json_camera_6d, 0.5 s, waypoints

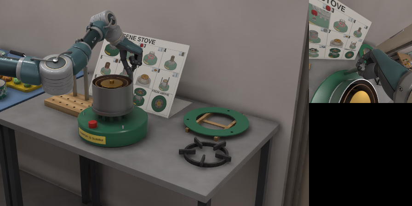R -88 -123 1823, -1 91 41, 92 -16 37, 0, tips 5 37 124, 24 56 125, 7 45 70, -10 42 62, -22 41 56. Base. Camera 840, 1 -91 -40
{"arm": {"position": [-0.088, -0.123, 1.823], "rotation": [-0.400, -0.375, 0.836, 0.916, -0.156, 0.369], "gripper": 0.000, "thumb": [0.005, 0.037, 0.124], "index": [0.024, 0.056, 0.125], "middle": [0.007, 0.045, 0.070], "ring": [-0.010, 0.042, 0.062], "little": [-0.022, 0.041, 0.056]}, "base": [0.000, 0.000, 0.000]}

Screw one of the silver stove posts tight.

{"arm": {"position": [-0.088, -0.123, 1.823], "rotation": [-0.398, -0.375, 0.837, 0.917, -0.154, 0.367], "gripper": 0.000, "thumb": [0.019, 0.046, 0.121], "index": [0.018, 0.046, 0.121], "middle": [0.007, 0.045, 0.069], "ring": [-0.010, 0.042, 0.062], "little": [-0.021, 0.041, 0.055]}, "base": [0.000, 0.000, 0.001]}
